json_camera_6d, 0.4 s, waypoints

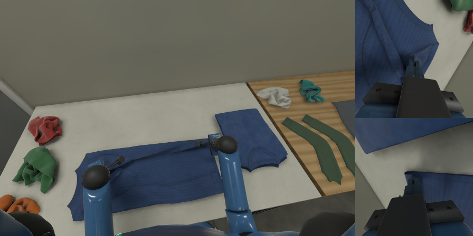R 167 133 810, -8 13 99, 14 98 -12, 5. L -334 236 684, -38 23 90, -40 -91 7, 4. Base. Head 0 52. Camera 1585, 0 -62 -79
{"right": {"position": [0.167, 0.133, 0.810], "rotation": [0.987, -0.126, 0.098, 0.138, 0.983, -0.122], "gripper": 0.005}, "left": {"position": [-0.334, 0.236, 0.684], "rotation": [-0.834, 0.333, -0.440, -0.402, -0.913, 0.070], "gripper": 0.004}, "base": [0.000, 0.000, 0.000], "head": [-0.002, 0.907]}

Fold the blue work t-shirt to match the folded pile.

{"right": {"position": [0.170, 0.148, 0.811], "rotation": [0.987, -0.127, 0.101, 0.134, 0.989, -0.069], "gripper": 0.000}, "left": {"position": [-0.328, 0.285, 0.684], "rotation": [-0.769, 0.410, -0.490, -0.478, -0.878, 0.016], "gripper": 0.000}, "base": [0.000, 0.000, 0.000], "head": [-0.010, 0.910]}
